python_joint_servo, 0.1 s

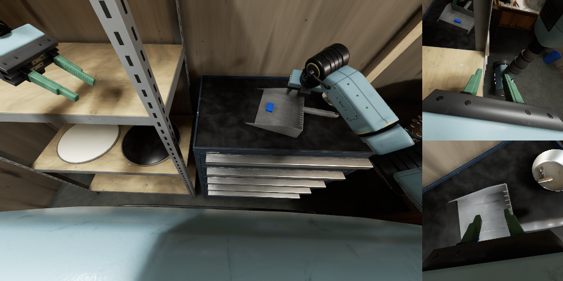R joints 45 37 -37 94 -152 89 46, 585 -324 960, 52 -19 -84, -31 -95 3, 50. L joints 43 69 -22 103 -51 97 -63, 359 304 1135, -13 -76 -64, -98 17 0, 46. Torso joints 319. Camera 91 3 1338, 55 2 -83, 3 -100 0
right.servo_j([0.787, 0.650, -0.640, 1.636, -2.645, 1.558, 0.809])
right.gripper.move(0.050)
left.servo_j([0.746, 1.211, -0.377, 1.802, -0.893, 1.698, -1.098])
left.gripper.move(0.046)
torso.move(0.319)

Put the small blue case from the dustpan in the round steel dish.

right.servo_j([0.807, 0.625, -0.739, 1.688, -2.637, 1.588, 0.912])
